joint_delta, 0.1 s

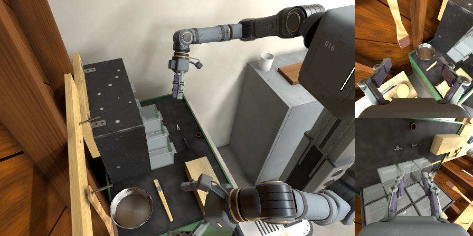R joints 3 59 100 90 -76 6, 501 -329 193, 29 53 -79, -9 84 53, 40. L joints 33 15 97 41 -80 155, 678 192 319, 68 -43 -59, -55 -84 -2, 106. Torso joints 933. Camera 750 421 894, -21 -65 -73, -95 32 -1

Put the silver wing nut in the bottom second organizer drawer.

R501418423497484805501 L500500500500500500500
